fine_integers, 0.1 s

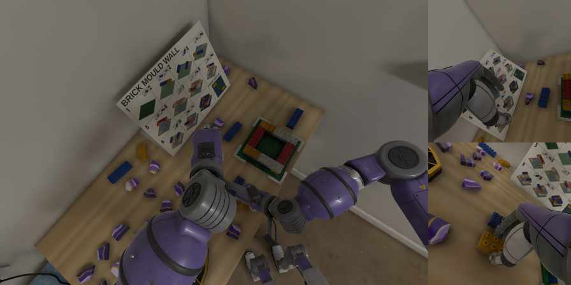R 401 132 20, 0 0 -100, 81 59 0, 28, tips 15 21 124, 24 63 126, 6 65 125, -10 40 65. L 540 210 279, 25 -4 -97, -95 17 -26, 47, tips 15 -16 124, 24 -77 125, 6 -78 125, -10 -40 66. Base. Camera 372 239 769, 35 -7 -94, -26 -97 -2
40104,13228,2044,-14240,-27963,-11,2779,1462,2144,12433,2404,6337,12597,633,6509,12540,-995,4025,6550,54030,20953,27867,-19001,22697,-2950,4688,1474,-1576,12439,2357,-7737,12521,594,-7790,12544,-1014,-4038,6571,0,0,0

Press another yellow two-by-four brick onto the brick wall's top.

40119,13239,2018,-14245,-27965,-14,1068,1907,5904,11077,2104,4552,11891,536,5109,11845,-995,4026,6306,54033,20963,27859,-19002,22697,-2951,4687,1480,-1583,12440,2353,-7816,12518,591,-7785,12541,-994,-4016,6557,11,5,1
